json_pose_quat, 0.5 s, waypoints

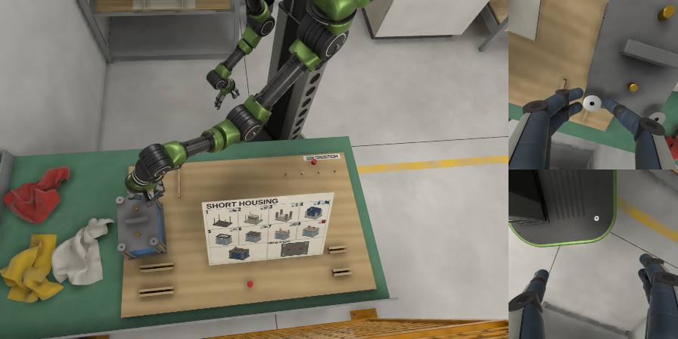R 129 -222 549, 0 0 -100, 100 0 0, 126, tips 0 -75 146, 12 74 147, -12 74 147. L 773 215 1007, 0 0 -100, 96 -29 -1, 29, tips 0 24 146, 12 -22 146, -12 -23 146. Base. Camera 779 688 2075, -30 -29 -91, -79 62 7
{"right": {"position": [0.129, -0.222, 0.549], "rotation": [0.000, 0.707, 0.707, 0.000], "gripper": 0.126, "thumb": [0.000, -0.075, 0.146], "index": [0.012, 0.074, 0.147], "middle": [-0.012, 0.074, 0.147]}, "left": {"position": [0.773, 0.215, 1.007], "rotation": [0.002, -0.802, -0.598, 0.001], "gripper": 0.029, "thumb": [0.000, 0.024, 0.146], "index": [0.012, -0.022, 0.146], "middle": [-0.012, -0.023, 0.146]}, "base": [0.000, 0.000, 0.000]}

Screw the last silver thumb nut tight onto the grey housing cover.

{"right": {"position": [0.129, -0.222, 0.548]}, "left": {"rotation": [0.001, -0.777, -0.630, -0.002], "gripper": 0.033, "thumb": [0.000, 0.026, 0.146], "index": [0.012, -0.024, 0.146], "middle": [-0.012, -0.025, 0.146]}}
